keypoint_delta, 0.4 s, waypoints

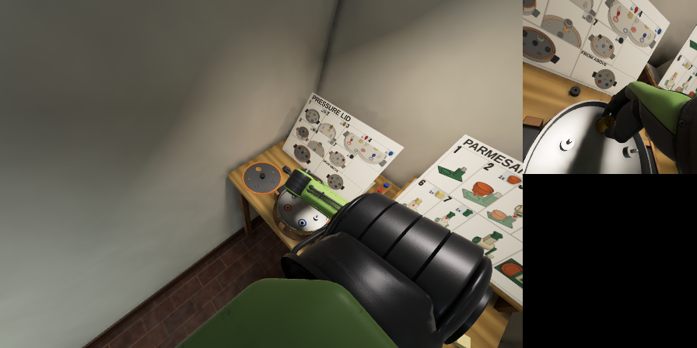R 203 700 382, 0 100 0, 93 0 36, 13, tips 7 31 123, 25 59 125, 7 60 125, -10 43 56. Base. Head -37 54. Camera 772, 0 81 58, 100 0 0

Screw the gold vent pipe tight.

R497499500514501508491501492t520530487i495483493m498487494r500500500
